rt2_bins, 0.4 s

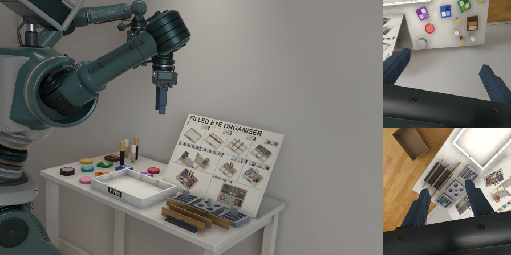R 370 -160 351, 0 0 -100, 36 93 0, 55. L 511 283 452, 0 0 -100, 0 100 0, 110. Base. Camera -296 -1292 604, 56 80 -23, 83 -56 7

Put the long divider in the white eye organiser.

0 156 102 46 128 127 65 210 128 128 128 128 128 128 0 128 128 128
